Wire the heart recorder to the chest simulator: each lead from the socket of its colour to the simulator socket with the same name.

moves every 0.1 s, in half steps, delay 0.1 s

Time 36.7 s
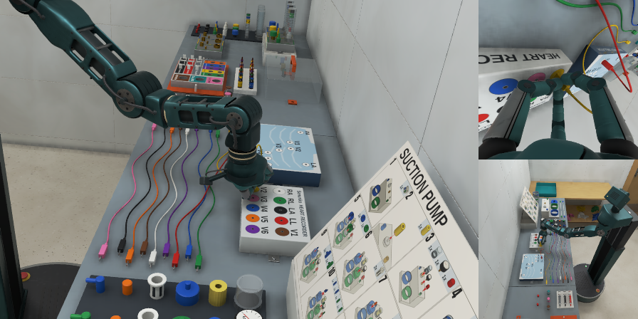C528 R521659514524574562515434573001t500500647i512507650m489506650e453611522

R500508502t500507496i481489489m518490489
R500504500t500502499i493496497m507496497
R500500500500500500500t500499500i501500500m499500500
R500500500t500499500
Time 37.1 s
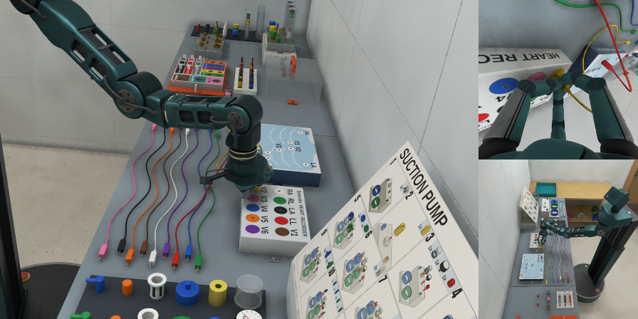C528 R521659513524574562516434573002t500499648i512507651m488507651e453611522

R500500500t500498499i501501499m499501499
Rt500497500i501501499m499501499
R500498500t500496500i502501499m498501499
R499494496i502501500m498501500
R496490490t500494505i501501502m498501502
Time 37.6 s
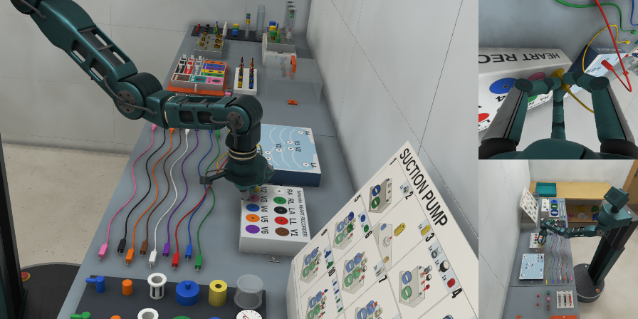C528 R521659513524574562516434573008t500496648i515508650m486508650e453612522

R493484483t500496505i500500502m500500502
R489476480502502500500i499499502
R484464478506512497500t500503501i497498501m503498501
R479456481511522494500t500505500i496498500m504498500
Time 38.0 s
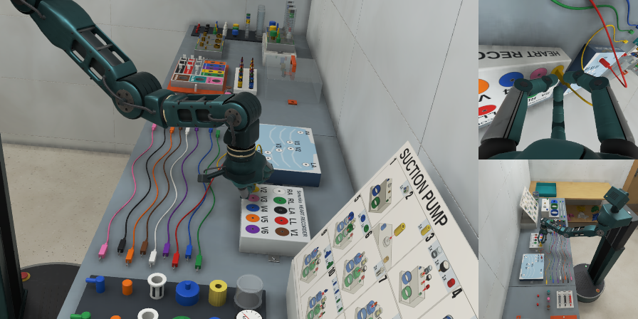C528 R520655510525574562516433573014t500490652i516509652m485509652e452611520

R472452492520528487500i495497500m504498500
R470452505527532479500i495497500m504497500
R471458519534534470500i495497500m504498500
R472462529541534465500i495497499m504497500
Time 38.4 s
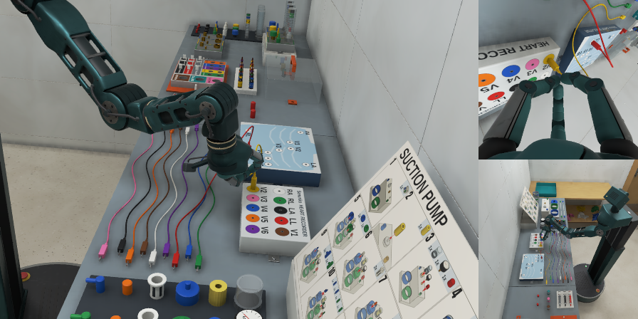C528 R515645508544563564522423560004t500495652i511506653m489506653e444619518

R472466537546540472500i494497499m505497500
R475470543548544482500m505497500
R475474547549546492500t500503499i496497498m504498498
R478478550551544500500t500505498i493496496m506497496
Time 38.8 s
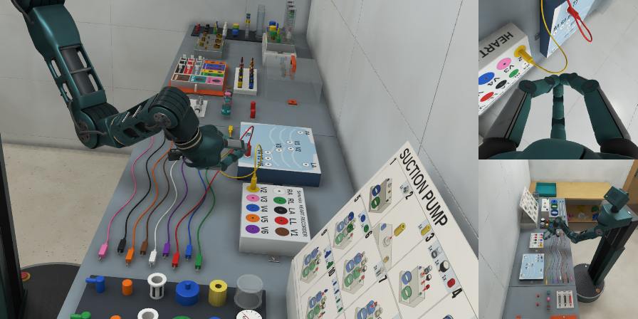C528 R510637515573532561519406527000t500494653i508505654m492505654e428634523

R478480552554542507500
R479484554555540513500
R479486558556536517500
R480486562554534521500
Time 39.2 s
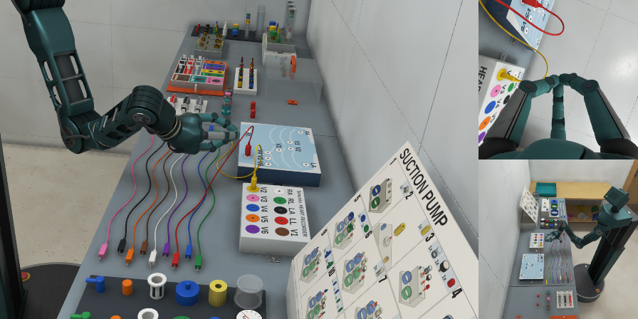C528 R506632526589515543524404483000t500494653i508504654m492505653e417643533

R480488564555530527500i494497497
R481492566554526532500
R481494570553524536500
R480496574553520540500
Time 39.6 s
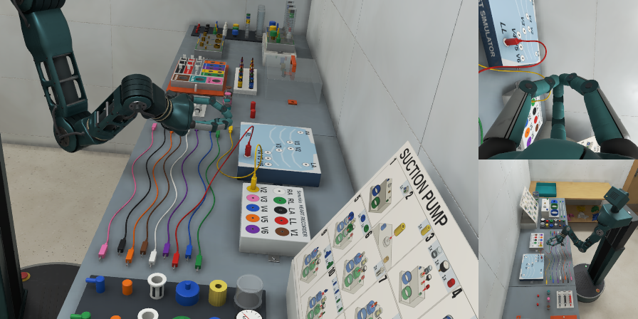C528 R502629539594519528532425442000t500494653i508504654m492505653e411647542

R478500577552518544500t500504497m505497497
R480504574548516547500i495497496
R482508574543512552500i495497497
R484510574537510555500t500504498
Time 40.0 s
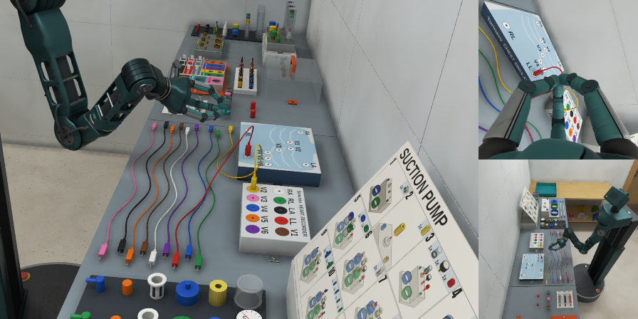C528 R497630556589538525540463416000t500494653i508504653m492504653e411647546

R484514574532508560500
R484518574529506562500
R484524576525504565500i495497497m504498497
R482530578523502565500t500503498
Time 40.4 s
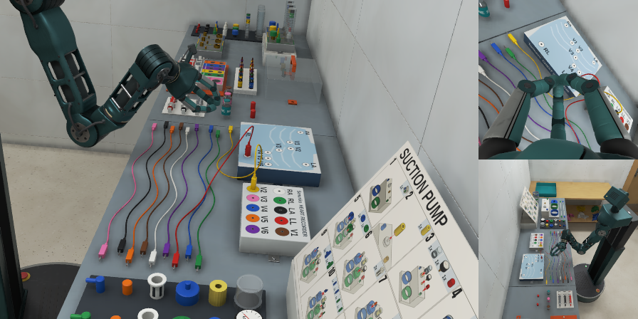C528 R493633572568565533541503409000t500494653i508504653m492504653e419645548

R483538580525504563500
R483544580527508563500i496498497
R483554580527510563500
R483564580526508561500
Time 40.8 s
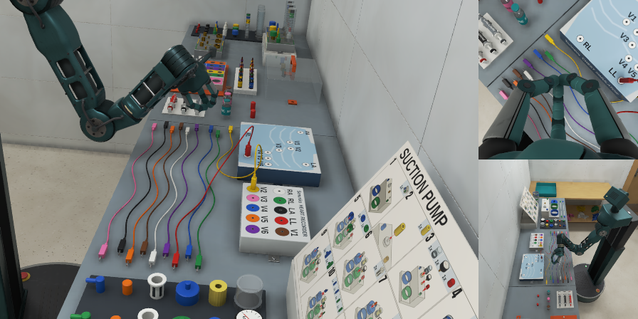C528 R489642589534583544528536411000t500494652i508504653m492505652e424643553

R483570572523506553500
R486572561517504544500
R487570547510502527500
R489562534m504498498
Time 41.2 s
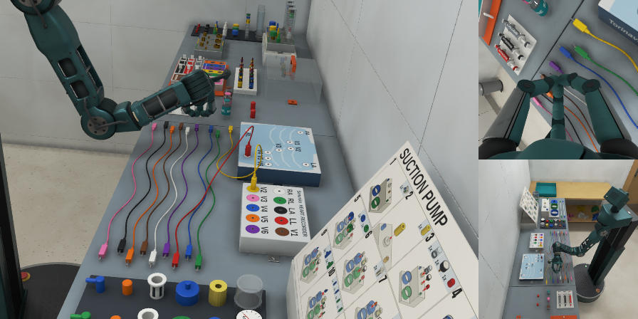C528 R484656605502582557505557418000t500494652i508505652m492505652e423644557

R493548521
R496534513500500500500
R499518504
hold
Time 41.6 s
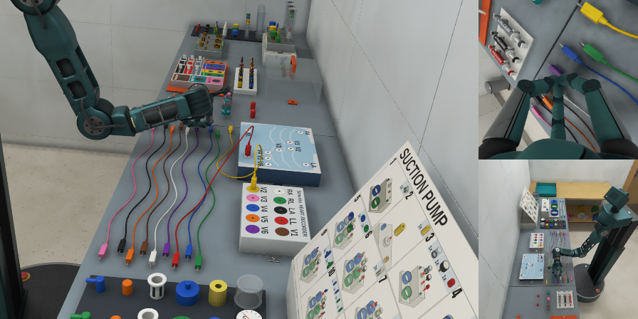C528 R482666611498581558502558419000t500494652i508505652m492505652e420645558

R500500500
Ri496498498
hold
R500504502
R498510502t500502498
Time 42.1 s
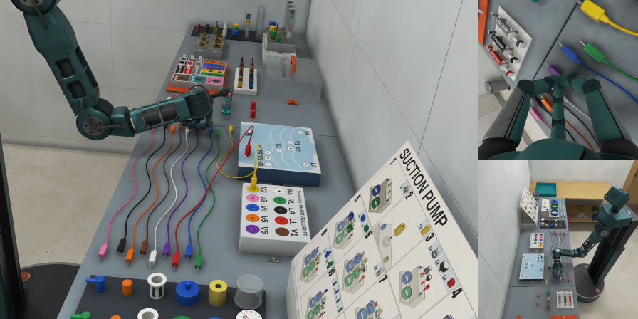C528 R482667611498581558502558419000t500494652i508505652m492505652e419645558

R498512502
R498512502m503498498
R501508506
R500502510
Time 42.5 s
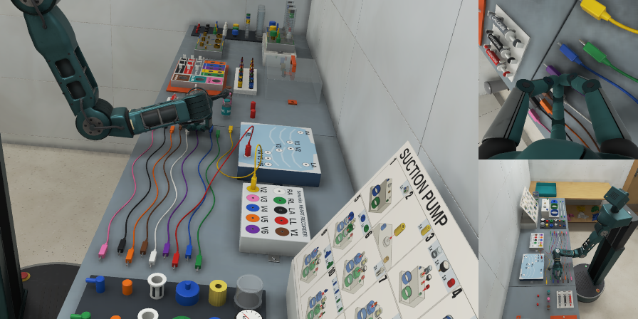C528 R482670611498581558502558419000t500493651i508505652m492505652e419645559

R501498516
R499500520
R500500522
R499500520
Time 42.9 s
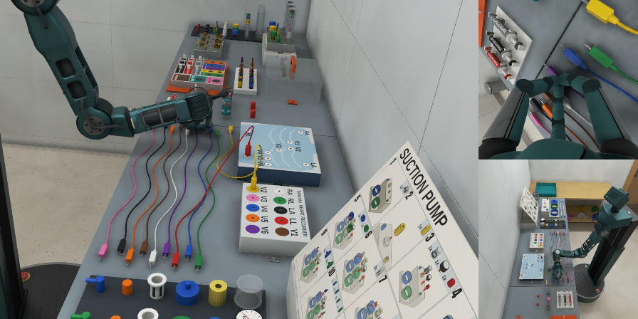C528 R482670615498581558502558419000t500493651i508505652m492505652e419645560

R499500516
R500498510
R499492506t500498500i500500499m500500499
R501486504t500490500i507504500m494504500
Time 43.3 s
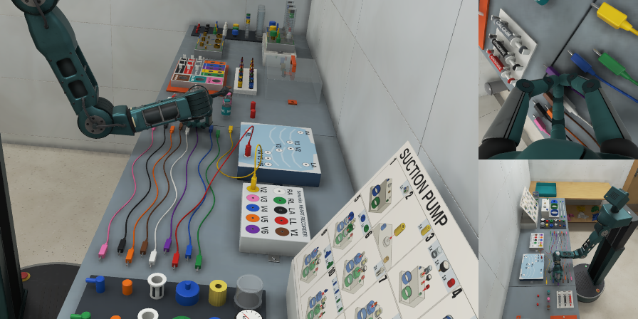C528 R482670618498581558502558419000t500493651i508505652m492505652e419645561

R499484508t500486501i511506501m490506501
R500486512
R501490516
R501494516t500499500i502501500m498501500
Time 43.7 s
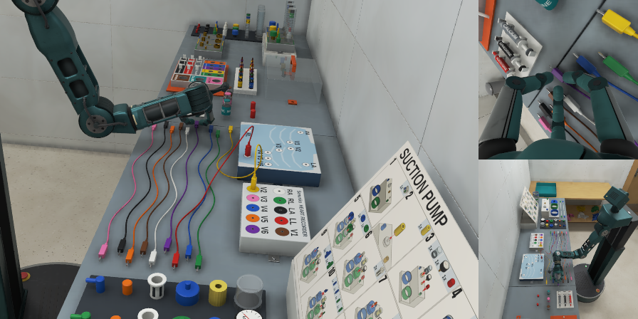C528 R482667620498581558502558419022t500480652i516510653m484509652e420645561

R498498514
R500500510i499500500
Rt500501500
Rm501500500
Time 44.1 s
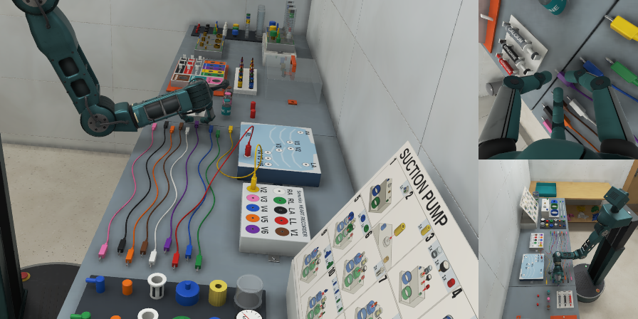C528 R482666623498581558502558419025t500479652i518511653m482510653e420645562

Rt500501500i499499499
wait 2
R498508500500502498500
R498518502500504498500
R498522502
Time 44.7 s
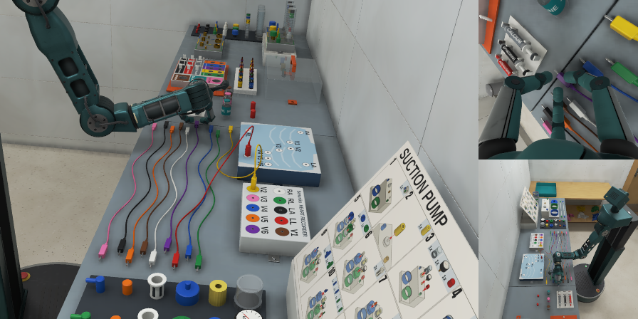C528 R482667623500581558502558419023t500480652i517510652m483510652e420645562

R498522500t500502500i498499500m502499500
R498518500t500505500i496498500m504497500
R500512500
R500512500t500505500i497498500m503498500
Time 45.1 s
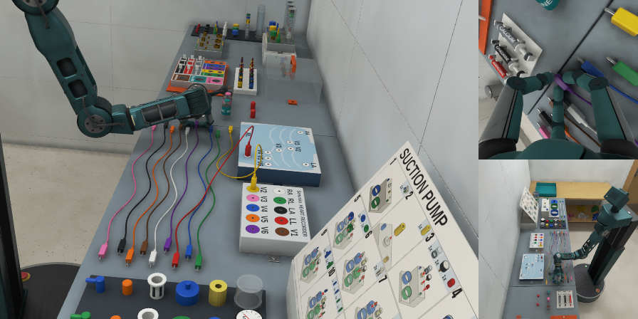C528 R482671623500581559501559419015t500484652i514508652m487508652e418645562

Rt500505500i501501501m499501501
Rt500505500
R500512500t500505500
Rt500505500
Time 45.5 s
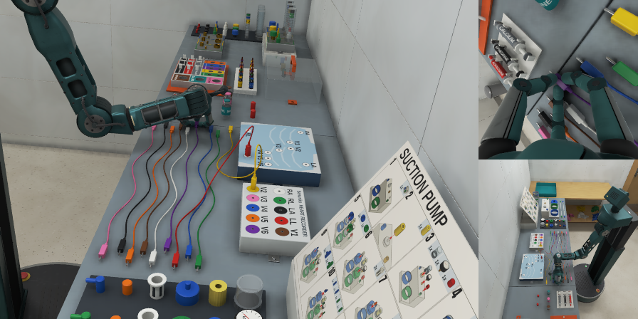C528 R482671623501581559502559419010t500489653i513508652m488507652e418645562

Rt500504498i495497498m505497498
R500506502t500505496i493496496m507496496
R500500502i494496497m506497497
R500488500
R500476500498500500500i493496497m507496497
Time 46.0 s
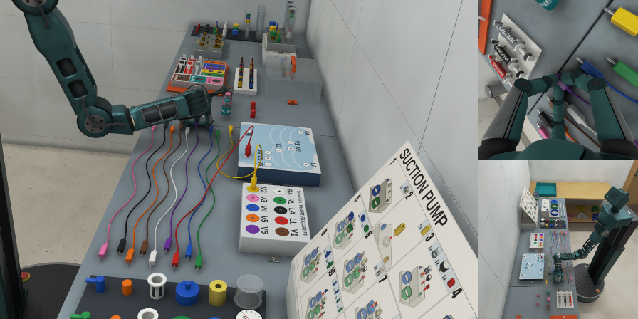C528 R482671623500581559501559419008t500492651i513507651m488507651e418646562

R500468500i491495496m509495496
R498470500i490495495m510495495
R500480500t500502500i488494494m512494494
Rt500503499i487494493m513494493
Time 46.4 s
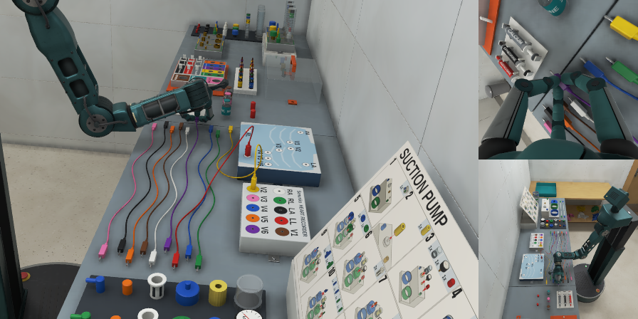C528 R482666623500582558501558418006t500494650i512507652m488507652e419645562

Rt500504498i486494492m514494492
Ri485493491m515493491
R500498500t500504497i484493490m516493490
R503486495t500504498i483492490m517492490
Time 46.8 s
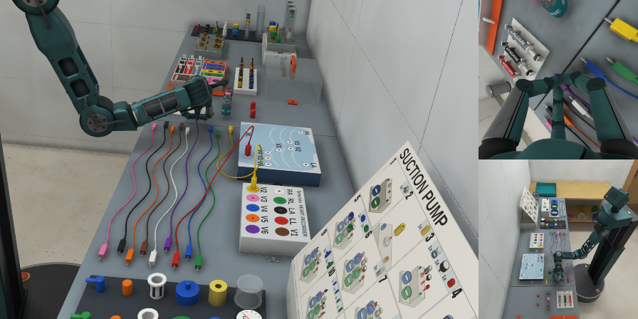C528 R482665623500582558501558418005t500495650i512507651m489507651e419645562

R510472486498500500500t500505498i482492489m518492489
R518456477491500497500t500505498i481492488m520492488
R525446467483502493500t500505497i479491487m521491487
R534438458474502490500t500506497i478491486m522491486
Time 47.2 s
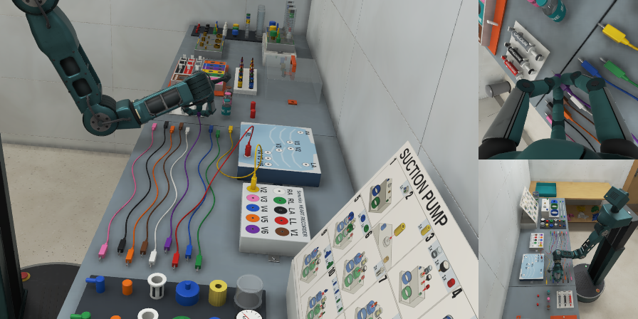C528 R484659620501583556502556417004t500496649i512507651m489506651e423644562

R540436449468500491500t500506496i477491485m523491485
R544442446466500491500t500507496i476490484m524490484
R543450444466500489500i475490483m525490483
R545456444464500490500t500507496i474490482m526490482
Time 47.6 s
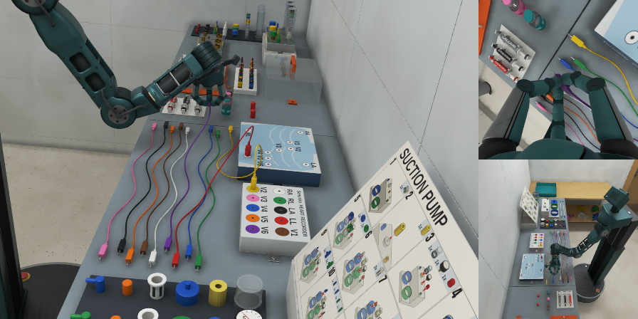C528 R492647610507593537504537407003t500497649i512507651m489506651e435637563

R547460442466502489500t500508495i473489481m527489480
R548466437473512486500i472489481m528489480
R551472431481520481500i472489481m528489480
R548480435480522479500t500507496i472490481m528490480
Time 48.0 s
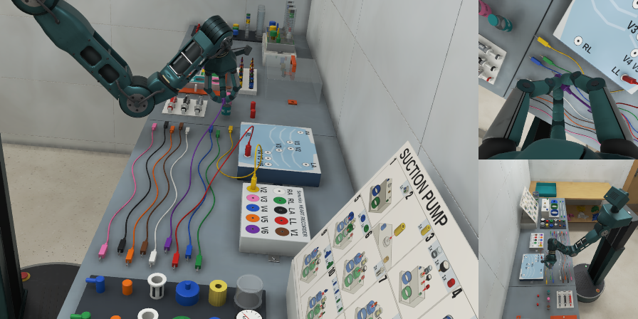C528 R502638596516598514503514401002t500497649i511507651m489506651e446629564

R543486442477522482500i472490481m528490481
R542492448473516484500i472490480m528490480
R542496448469512485500t500506497i472490480m528490480
R539502451468512489500i472490480m528490480
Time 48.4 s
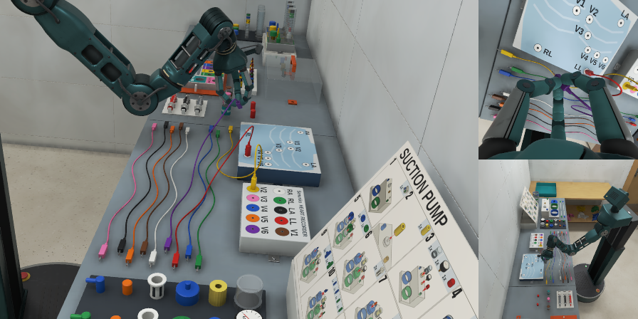C528 R512635583530595495489498401002t500497649i511507651m489506651e448627563

R535506456466512493500t500505497i472491481m528490480
R531508465465512498500i472491481m528491480
R524508472464512502500i472491480m528491480
R519508479464508506500t500504498i471491480m529491480
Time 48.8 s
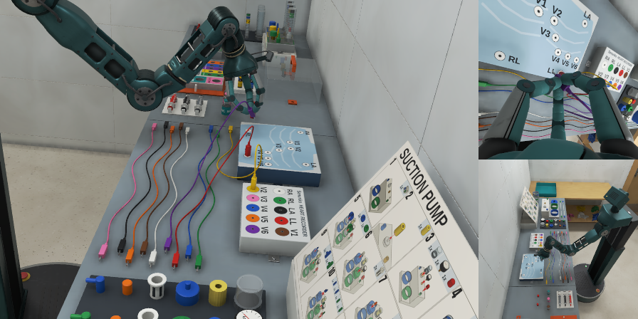C528 R520636572533589470480475405002t500497649i511507651m489506651e450625566

R517508481465506510500i472491480m528491480
R517510481466504514500i472491481m528491480
R519512479469500519500i472491481m528491480
R518514477476498524500t500503498i472492480m529491480
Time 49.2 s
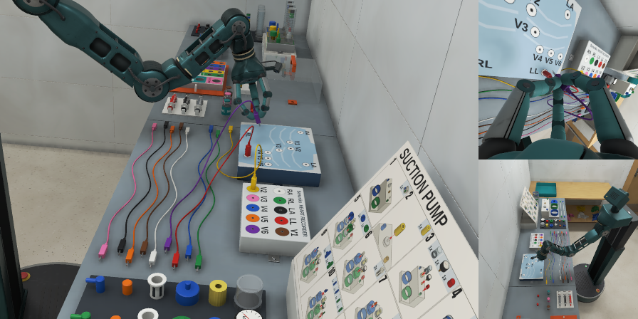C528 R524637567525580446478450416002t500497649i511507651m489506651e453620571

R518514477481498530500t500503499i471492481m529491480
R518516475489492530500i471492481m529492480
R518520475495484529500t500503499i471492481m529492480
R516524473500476522500i471492481m529492480
